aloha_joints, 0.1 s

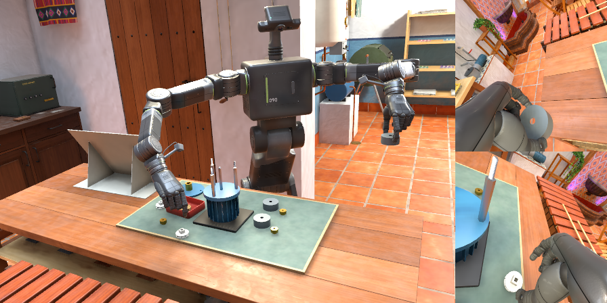R joints 80 70 -98 64 126 -46 -46, 508 -498 947, -4 9 -99, 91 42 0, 35, tips 15 13 124, 15 81 125, 6 44 75, -10 40 66, -21 39 60. L joints 93 55 -85 102 73 -65 44, 534 221 1114, -2 -10 -99, -99 15 0, 35, tips 16 -12 124, 15 -80 125, 6 -45 62, -10 -43 56, -22 -42 51. Torso joints 375. Base. Camera 1614 -493 1519, -93 14 -33, 18 98 -7
[1.626, 0.957, -1.483, 1.774, 1.279, -1.133, 0.762, 0.37, 0.016, -0.012, 0.124, 0.015, -0.080, 0.125, 0.006, -0.045, 0.062, -0.010, -0.043, 0.056, -0.022, -0.042, 0.051, 1.394, 1.215, -1.716, 1.120, 2.207, -0.802, -0.798, 0.36, 0.015, 0.013, 0.124, 0.015, 0.081, 0.125, 0.006, 0.044, 0.075, -0.010, 0.040, 0.066, -0.021, 0.039, 0.060, 0.375, 0.000, 0.000, 0.000]

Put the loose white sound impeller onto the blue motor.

[1.627, 0.957, -1.482, 1.775, 1.280, -1.135, 0.761, 0.21, 0.016, -0.025, 0.123, 0.016, -0.068, 0.124, 0.006, -0.045, 0.063, -0.010, -0.043, 0.056, -0.021, -0.041, 0.051, 1.335, 1.132, -1.670, 0.949, 2.321, -0.931, -1.055, 0.36, 0.015, 0.013, 0.124, 0.015, 0.081, 0.125, 0.006, 0.043, 0.074, -0.010, 0.040, 0.066, -0.021, 0.039, 0.060, 0.375, 0.000, 0.000, 0.000]
